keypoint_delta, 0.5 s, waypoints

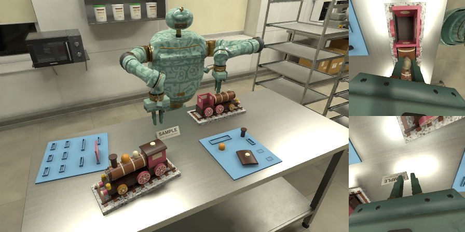R -87 571 892, -1 100 0, -90 -1 -43, 20. L 245 553 1203, 0 100 1, -17 -1 99, 21. Base. Camera 719, -1 52 85, 100 1 0

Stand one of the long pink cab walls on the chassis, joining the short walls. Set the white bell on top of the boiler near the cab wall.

R500500500 L499515501502501493501500502 B500500500
